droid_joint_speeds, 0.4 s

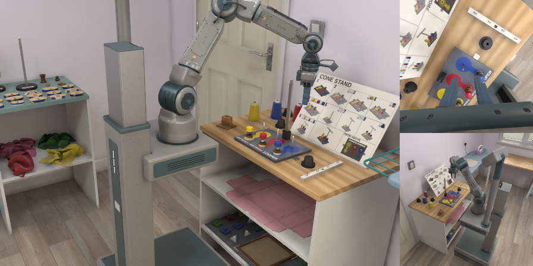R joints -11 31 -53 97 27 66 4, 502 -230 996, -1 1 -100, -80 -60 0, 29. Torso joints 466. Base. Camera -706 -1329 1524, 50 77 -39, 84 -54 1

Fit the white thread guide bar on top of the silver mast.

[0.46, 0.16, 0.31, 0.00, 0.03, -0.22, -0.95, 0.69, 0.000, 0.000, 0.000, 0.000]
